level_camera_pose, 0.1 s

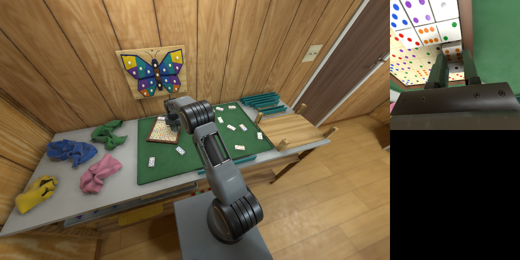R -132 637 587, 0 100 0, 99 0 -12, 27. Base. Camera 689, 0 75 67, 100 0 0
R467659397500600500599500488027 B500500500

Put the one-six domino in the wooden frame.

R467661397500600500599500488017
